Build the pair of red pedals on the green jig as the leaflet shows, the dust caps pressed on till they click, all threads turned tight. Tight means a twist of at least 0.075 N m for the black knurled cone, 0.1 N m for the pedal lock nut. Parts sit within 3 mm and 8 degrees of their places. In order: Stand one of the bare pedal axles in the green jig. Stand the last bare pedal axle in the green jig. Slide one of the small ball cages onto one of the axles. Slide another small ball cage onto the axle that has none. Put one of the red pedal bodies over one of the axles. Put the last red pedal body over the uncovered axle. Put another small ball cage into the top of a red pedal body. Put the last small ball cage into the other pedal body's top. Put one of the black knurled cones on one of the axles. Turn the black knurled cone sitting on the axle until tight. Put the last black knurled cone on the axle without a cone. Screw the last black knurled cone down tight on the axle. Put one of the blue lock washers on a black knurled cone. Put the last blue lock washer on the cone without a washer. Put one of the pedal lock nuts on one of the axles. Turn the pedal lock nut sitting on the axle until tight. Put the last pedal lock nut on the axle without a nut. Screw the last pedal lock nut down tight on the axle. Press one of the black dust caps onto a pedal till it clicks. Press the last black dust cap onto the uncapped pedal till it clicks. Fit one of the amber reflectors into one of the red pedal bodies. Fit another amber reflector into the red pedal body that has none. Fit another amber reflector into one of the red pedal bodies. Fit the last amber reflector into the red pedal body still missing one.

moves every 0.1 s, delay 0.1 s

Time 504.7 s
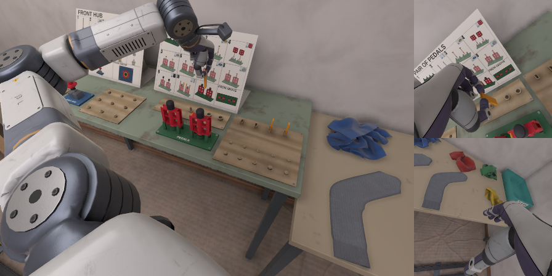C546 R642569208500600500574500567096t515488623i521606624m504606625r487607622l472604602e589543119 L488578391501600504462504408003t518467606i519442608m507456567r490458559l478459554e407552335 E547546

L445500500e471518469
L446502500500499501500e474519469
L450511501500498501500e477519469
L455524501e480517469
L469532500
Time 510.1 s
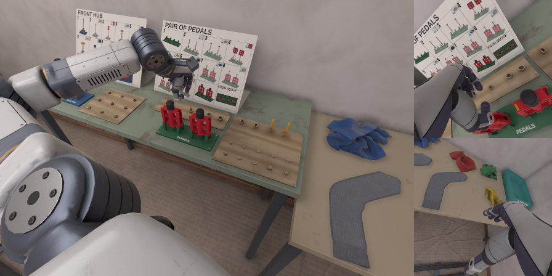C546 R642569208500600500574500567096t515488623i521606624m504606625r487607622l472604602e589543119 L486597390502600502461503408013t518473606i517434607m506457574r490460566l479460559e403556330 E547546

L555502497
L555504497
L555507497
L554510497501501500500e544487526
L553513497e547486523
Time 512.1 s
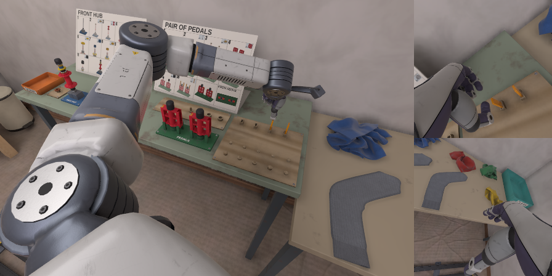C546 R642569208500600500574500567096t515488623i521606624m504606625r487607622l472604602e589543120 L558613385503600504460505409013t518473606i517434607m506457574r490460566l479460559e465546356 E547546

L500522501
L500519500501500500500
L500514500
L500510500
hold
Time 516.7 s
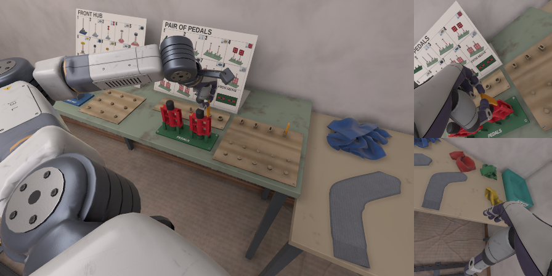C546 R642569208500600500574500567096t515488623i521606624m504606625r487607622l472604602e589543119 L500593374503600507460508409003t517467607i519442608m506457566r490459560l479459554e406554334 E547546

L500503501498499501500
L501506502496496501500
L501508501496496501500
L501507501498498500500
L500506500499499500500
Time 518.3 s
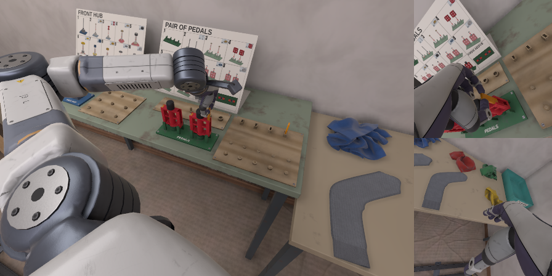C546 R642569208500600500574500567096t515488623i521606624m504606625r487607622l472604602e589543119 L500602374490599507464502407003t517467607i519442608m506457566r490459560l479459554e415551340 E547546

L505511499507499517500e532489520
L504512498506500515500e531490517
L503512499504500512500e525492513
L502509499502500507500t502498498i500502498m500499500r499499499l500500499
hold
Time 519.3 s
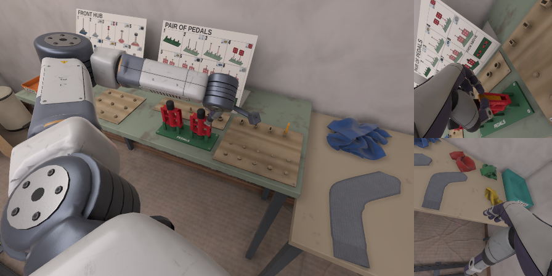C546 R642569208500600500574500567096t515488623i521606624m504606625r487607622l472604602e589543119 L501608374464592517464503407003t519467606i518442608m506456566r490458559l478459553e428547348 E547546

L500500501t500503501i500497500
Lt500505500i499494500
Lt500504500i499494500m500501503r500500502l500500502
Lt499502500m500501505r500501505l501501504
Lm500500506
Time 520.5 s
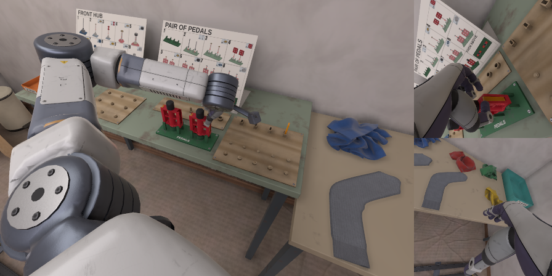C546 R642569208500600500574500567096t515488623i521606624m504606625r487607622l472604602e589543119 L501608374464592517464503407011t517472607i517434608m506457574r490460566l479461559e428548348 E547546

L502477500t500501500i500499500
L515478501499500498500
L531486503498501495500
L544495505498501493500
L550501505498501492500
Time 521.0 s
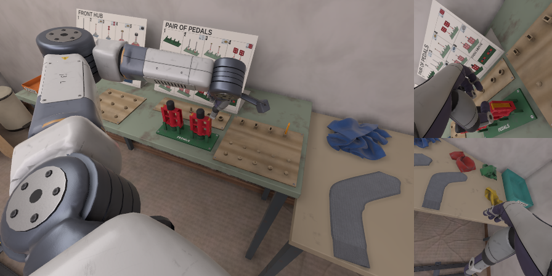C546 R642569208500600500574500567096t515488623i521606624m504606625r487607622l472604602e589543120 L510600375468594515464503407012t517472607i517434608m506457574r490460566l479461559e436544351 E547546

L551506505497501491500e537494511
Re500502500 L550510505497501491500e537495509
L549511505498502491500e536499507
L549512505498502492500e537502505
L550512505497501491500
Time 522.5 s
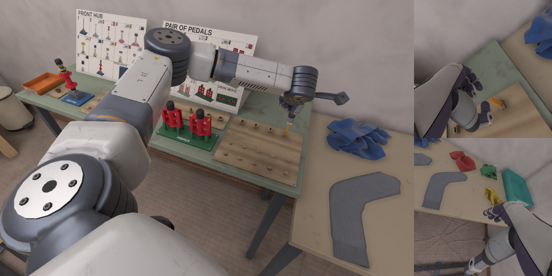C546 R642569208500600500574500567096t515488623i521606624m504606625r487607622l472604602e590543120 L571612380502600505460505408012t517472607i517434608m506457574r490460566l479461559e477547355 E547546

L500510501
L500519501
L500522500
L501519500
L501514500
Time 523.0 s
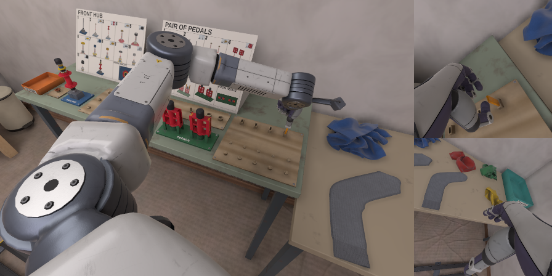C546 R642569208500600500574500567096t515488623i521606624m504606625r487607622l472604602e590543120 L571619380502600505460505408012t517472607i517434608m506457574r490460566l479461559e478551355 E547546

L500509500
L500504500
hold
hold
Lt500495500i500505500
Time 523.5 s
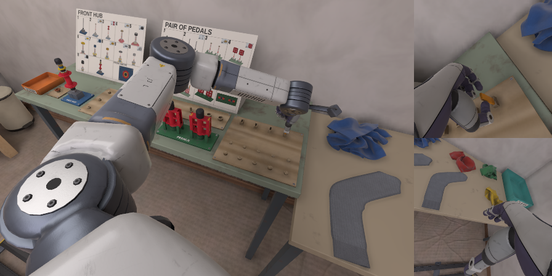C546 R642569208500600500574500567096t515488623i521606624m504606625r487607622l472604602e590543120 L571622380502600505460505408012t517472607i517434608m506457574r490460566l479461559e479553355 E547546

hold
Li501505500
Li501505500
Lt500499500i501505500
Lt500499500i500505500
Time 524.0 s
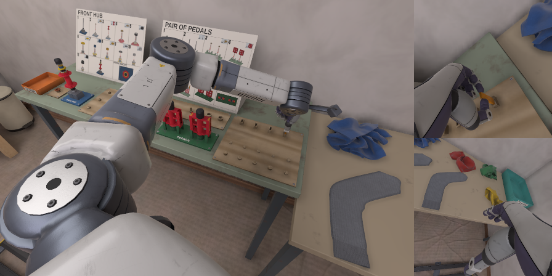C546 R642569208500600500574500567096t515488623i521606624m504606625r487607622l472604602e590543120 L571622380502600505460505408004t517468607i519441608m506457574r490460566l479461559e479553355 E547546

Lt500501499i500501499
Lt500499498i500502498m500500498r500500497l500500498
Lm500500497
Lt501496499i501503499m500500497r500500497l501500497
Lm500500497r500500497
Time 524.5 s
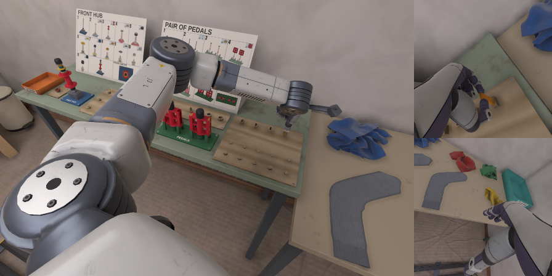C546 R642569208500600500574500567096t515488623i521606624m504606625r487607622l472604602e590543120 L571622380502600505460505408003t517467606i518442607m506457571r490460563l478461557e479553355 E547546

Lm500500497l501499498
Li500503499m500500497r500500497l500500498
L500499500m500500497r500499498l500500498
L500494500
L499488500
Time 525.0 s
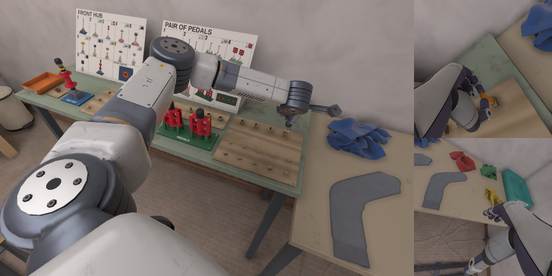C546 R642569208500600500574500567096t515488623i521606624m504606625r487607622l472604602e589543120 L571621380502600505460505408003t518467606i518442608m506457567r490459560l479460554e479552355 E547546

L495484500
L489483500e487487501
Re500499500 L477479501e475486502
L465474502
L458471503499499500500
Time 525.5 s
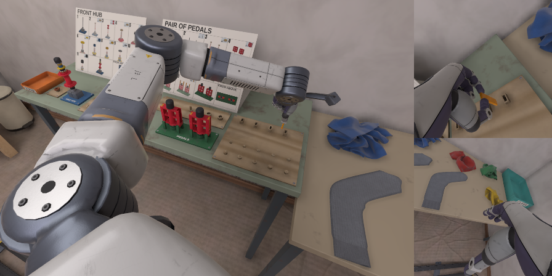C546 R642569208500600500574500567096t515488623i521606624m504606625r487607622l472604602e589543120 L561611380502600505460506408003t518467606i518442608m506457567r490459560l479460554e468547356 E547546

L456472502498499500500
L457470502
L459470502499500500500
L458470503499500500500
L457471502499499500500
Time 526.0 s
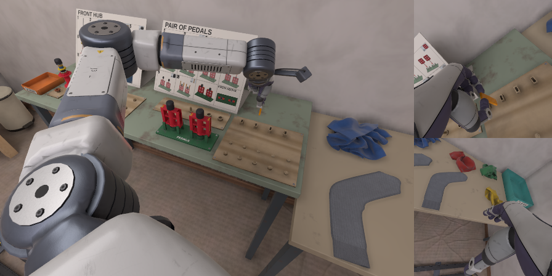C546 R642569208500600500574500567096t515488623i521606624m504606625r487607622l472604602e589543120 L539595382503600503461504408003t518467606i518442608m506457567r490459560l479460554e444544354 E547546

L456472502499499500500
L456475502498499500500
L454482503
L450490503
L448497503499499500500
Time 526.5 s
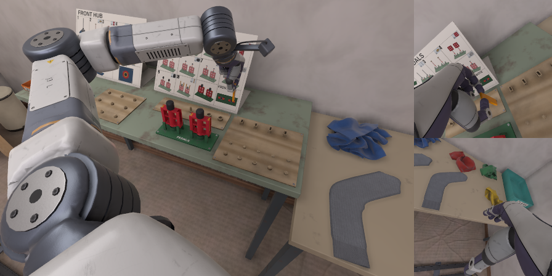C546 R642569208500600500574500567096t515488623i521606624m504606625r487607622l472604602e589543120 L514584383503600501463502407003t518467606i518442608m506457567r490459560l479460554e421547345 E547546

L448501503
L449507503498499499500
L450513503
L451517503e468521466
L454518502499499500500e472522467
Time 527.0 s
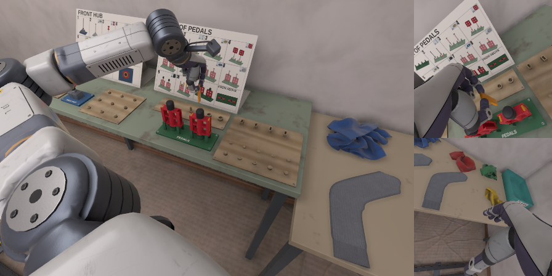C546 R642569208500600500574500567096t515488623i521606624m504606625r487607622l472604602e589543120 L487588385504600499464501407003t518467606i518442608m506457567r490459560l479460554e401556329 E547546

L461516502
L470513502
L484507501
L495502500t499498499i501504498m500499499r500499499l500499499
hold
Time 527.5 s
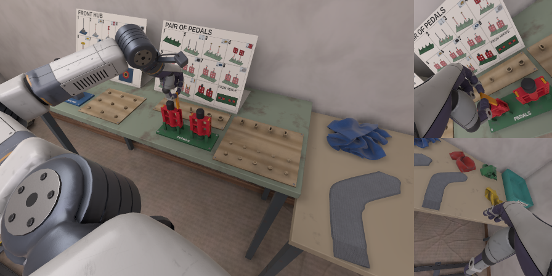C546 R642569208500600500574500567096t515488623i521606624m504606625r487607622l472604602e589543120 L474594385505600499465500406003t518467606i519442608m506456566r490459559l478460554e394562319 E547546

hold
L501503500503501501500
L502507500506502503500
L501508500505502502500
L501506500
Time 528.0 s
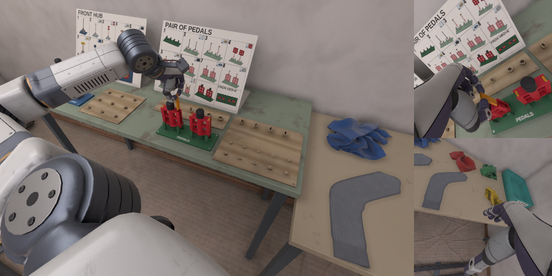C546 R642569208500600500574500567096t515488623i521606624m504606625r487607622l472604602e589543120 L475596385502600504463505407003t517467606i519442608m506456566r490458559l478459553e394562318 E547546

L500505500501500500500
L500504500
hold
hold
hold
L500506500501500503500
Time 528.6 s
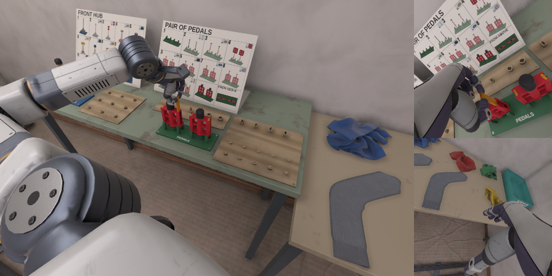C546 R642569208500600500574500567096t515488623i521606624m504606625r487607622l472604602e589543120 L475598385502600505463506407003t517467606i519442608m506456566r490458559l478459553e393562318 E547546

L501511499502500506500
L503513498504499511500
L505511498506499516500
L506510499507499517500
L505511499507499517500
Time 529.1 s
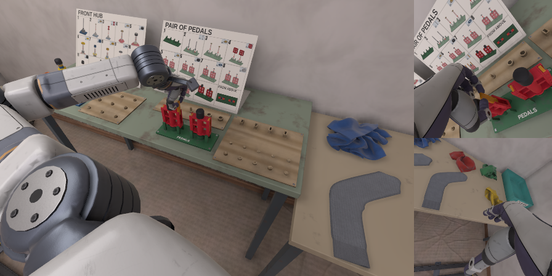C546 R642569208500600500574500567096t515488623i521606624m504606625r487607622l472604602e589543120 L475603385484598512463505407003t517467606i519442608m506456566r490458559l478459553e398558324 E547546

L504513498506499515500
L503513498505499512500
L502509499503500507500
hold
hold
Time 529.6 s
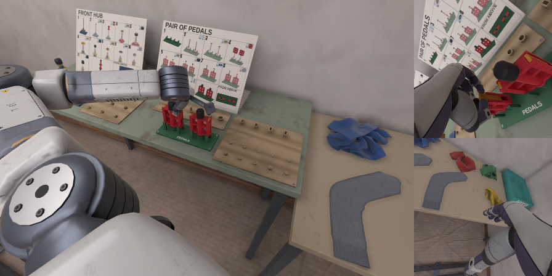C546 R642569208500600500574500567096t515488623i521606624m504606625r487607622l472604602e590543119 L476608385464591520463506407003t516467606i519442608m506456566r490458559l478459553e403555331 E547546

hold
Lt501499500i500502499
Lt500500499i500501500
Lt500502500i500498500
Lt500505502i500496500
Lt500504501i499493500m500500501r500500501l500500501
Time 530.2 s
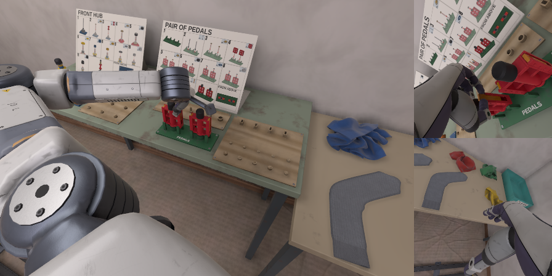C546 R642569208500600500574500567096t515488623i521606624m504606625r487607622l472604602e589543120 L476608385464591520462506407005t516468606i519441608m506456566r490458559l478459553e403555331 E547546

Lt501502500i499495500m500501505r500500502l501502503
L500500500m500500506r500499503
Lt501500499m500500506r500499503l501501503
Lm500500504r500500502l500500502
Lr500500502l500500502
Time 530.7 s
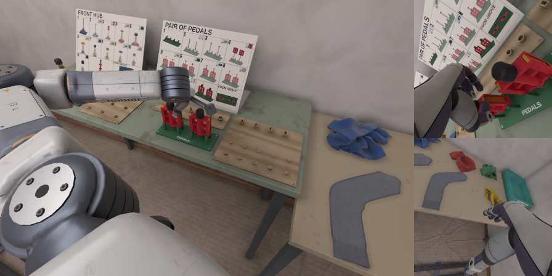C546 R642569208500600500574500567096t515488623i521606624m504606625r487607622l472604602e589543120 L476608385464591520463506407010t517471606i518435608m506456573r490458563l479461557e403555331 E547546

Ll500500502
Lr500501502
hold
L500494500l500500501
L500482500r500501501
L495472501498500498500t499511501i498489499
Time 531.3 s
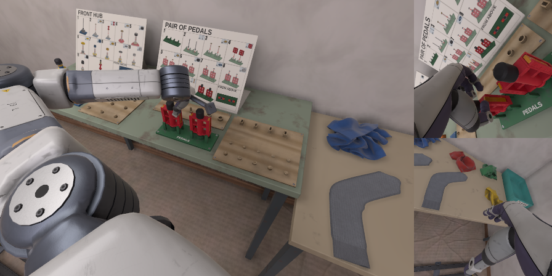C546 R642569208500600500574500567096t515488623i521606624m504606625r487607622l472604602e589543119 L476605385464591520462506407010t517471606i518435608m506456574r490459565l479461559e403555331 E547546

L485466502496500494500t497518509i497479511e486511483
L475464503495500490500t498521515i498480515e479515474
L468463503493500488500t499516515e478517471
L465464503492501487500t500509508i500495505e482516473
L464462505492501486500i500498502e487516478
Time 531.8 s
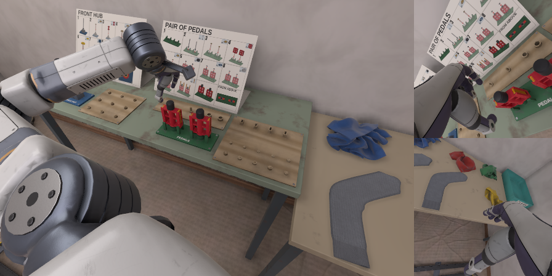C546 R642569208500600500574500567096t515488623i521606624m504606625r487607622l472604602e590543120 L462584386484598509462502407047t515496623i515411623m506456574r490460566l478461560e394562319 E547546

L463465505493500487500e492514484
L460469505493500488500
L462478504495500491500
L467487503497500495500
L478495502
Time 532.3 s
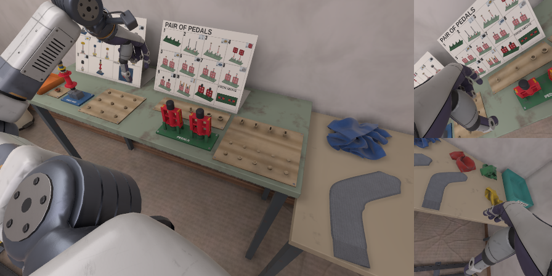C546 R642569208500600500574500567096t515488623i521606624m504606625r487607622l472604602e590543120 L444572388500600500462500407048t515496623i515411624m506456574r490460566l478461560e391567312 E547546

L490499501
hold
hold
hold
hold
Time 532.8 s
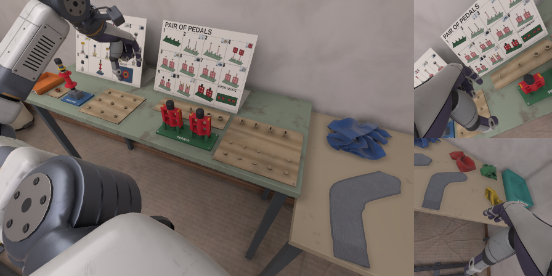C546 R642569208500600500574500567096t515488623i521606624m504606625r487607622l472604602e589543120 L442572388500600500462500407048t515496623i515411624m506456574r490460566l478461560e390568311 E547546

hold
hold
hold
hold
hold
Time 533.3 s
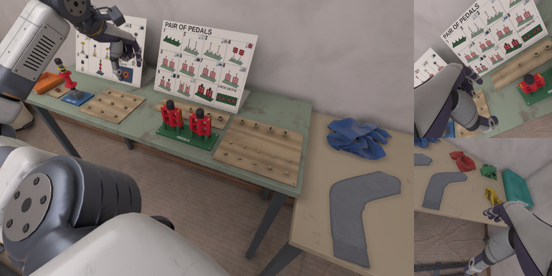C546 R642569208500600500574500567096t515488623i521606624m504606625r487607622l472604602e589543120 L442572388500600500462500407048t515496623i515411624m506456574r490460566l478461560e390568311 E547546

hold
hold
hold
hold
hold
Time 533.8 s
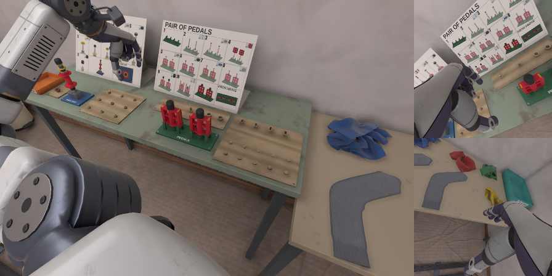C546 R642569208500600500574500567096t515488623i521606624m504606625r487607622l472604602e589543120 L442572388500600500462500407048t515496623i515411624m506456574r490460566l478461560e390568311 E547546

done
